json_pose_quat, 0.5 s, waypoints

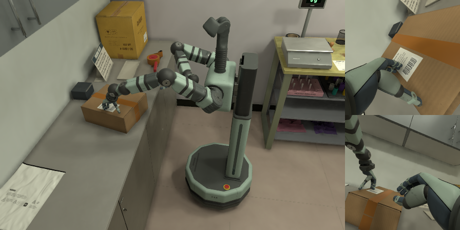R 390 109 1019, 69 51 -52, 69 -25 67, 12, tips 13 27 104, 18 52 105, 3 52 106, -10 53 102. L 635 282 941, -9 -2 -100, -92 38 8, 81, tips 13 11 103, 18 -89 104, 4 -92 105, -10 -90 102. Base. Camera -39 1353 1895, 21 -73 -64, -97 -24 -4
{"right": {"position": [0.390, 0.109, 1.019], "rotation": [0.065, 0.624, 0.608, 0.487], "gripper": 0.012, "thumb": [0.013, 0.027, 0.104], "index": [0.018, 0.052, 0.105], "middle": [0.003, 0.052, 0.106], "ring": [-0.010, 0.053, 0.102]}, "left": {"position": [0.635, 0.282, 0.941], "rotation": [0.044, 0.557, -0.829, -0.017], "gripper": 0.081, "thumb": [0.013, 0.011, 0.103], "index": [0.018, -0.089, 0.104], "middle": [0.004, -0.092, 0.105], "ring": [-0.010, -0.090, 0.102]}, "base": [0.000, 0.000, 0.000]}

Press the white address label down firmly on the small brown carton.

{"right": {"thumb": [0.012, 0.027, 0.104]}, "left": {"position": [0.594, 0.269, 0.938], "rotation": [0.050, 0.556, -0.829, -0.023], "index": [0.018, -0.090, 0.104], "middle": [0.004, -0.085, 0.106], "ring": [-0.011, -0.090, 0.102]}}
